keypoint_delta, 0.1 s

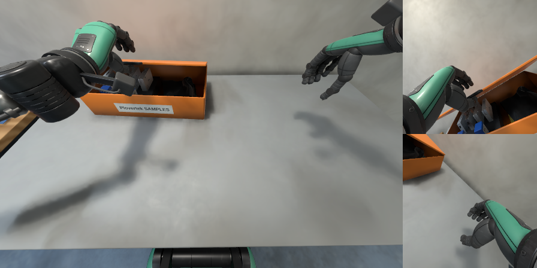R 299 206 306, 0 100 -1, -14 1 99, 52, tips 14 14 124, 21 80 125, 4 80 125, -13 81 121, -28 83 109. L -185 160 366, 5 65 76, -5 76 -65, 29, tips 15 -25 124, 21 -68 125, 4 -68 125, -12 -70 122, -27 -71 109. Base. Head 0 38. Camera 368, 0 80 60, 100 0 0

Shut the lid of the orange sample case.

R500500500500500504501500495t500500500i500500500m500501500r500500500l500500500 L500501499501497503500504497t500498501i500500500m500500500r500499500l500500500 B500500500 E501500
